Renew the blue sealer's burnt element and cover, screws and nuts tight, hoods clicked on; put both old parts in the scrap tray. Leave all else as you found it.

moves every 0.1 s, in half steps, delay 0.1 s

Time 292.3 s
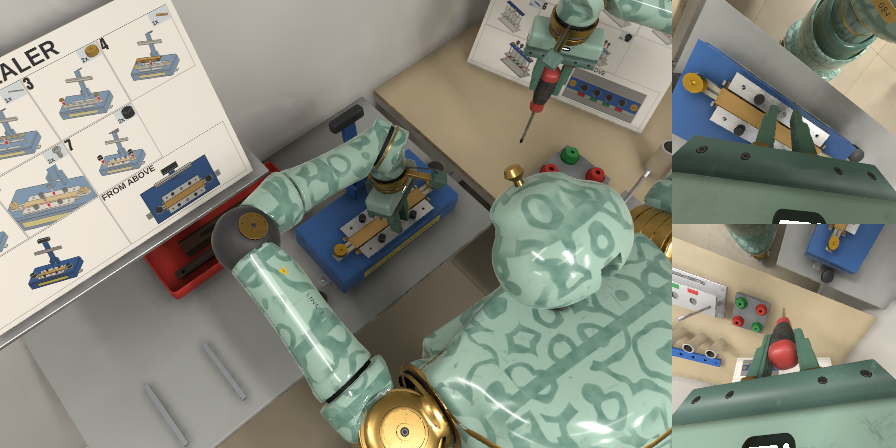C561 R594710436500600500404500530029e661674418 L534758394522597488454500411019e474689349

hold
hold
R484500492 L489496485500502503500
R463502482 L473490470502504504500
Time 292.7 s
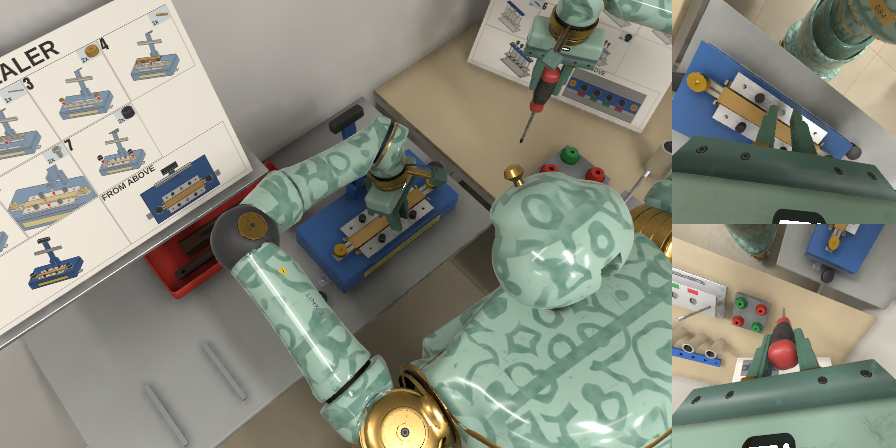C561 R593710436500600500405500530029e661674418 L534757394522597488454500411019e474689349

R438506472 L453484453505506507500
R420508462 L437482441506508508500
R411510457 L431482433506508508500e449468424
R408508458 L429484429505510509500
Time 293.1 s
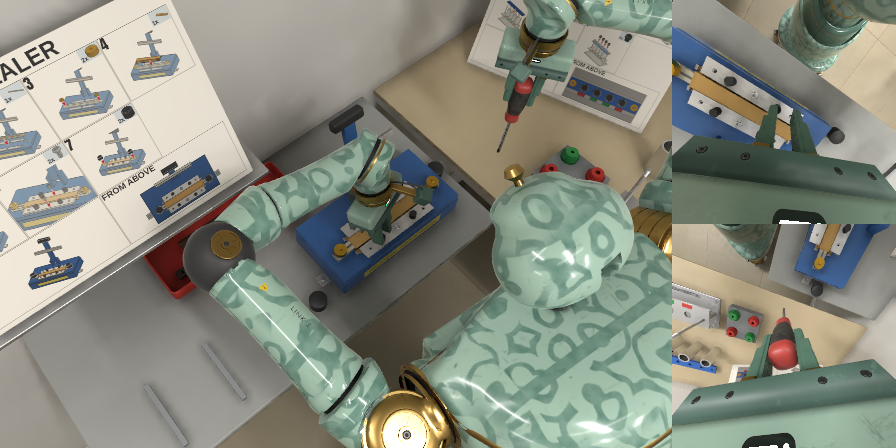C561 R580711430501600501404501530029e652671422 L523754384517598491450501413019e466685340

R408508458 L428484427505510509500
R407510459 L428484427505510509500
R407510459502498501500 L428484427505510509500
R405510458 L428484427504510511500
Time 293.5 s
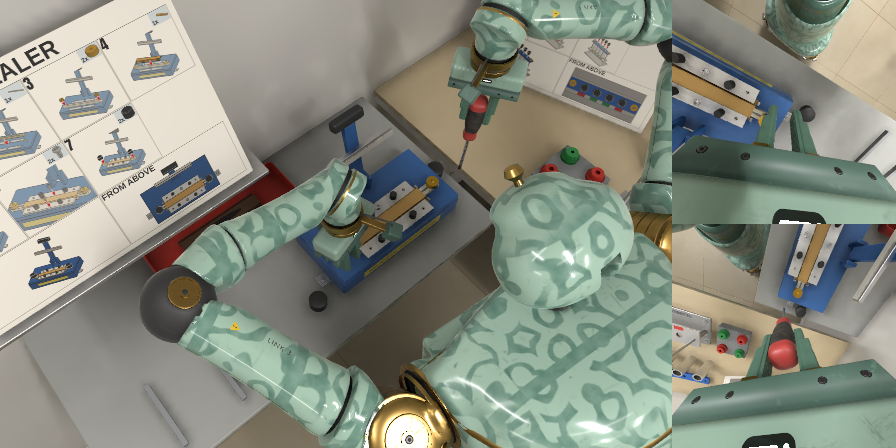C561 R560714422501600501404501529029e634668425 L508751369511599495444502417019e457680322

R405510458 L428484427504510511500
R407512459 L428484430504508511500
R408512460 L437484438502508510500
R410512462 L451488449501506508500
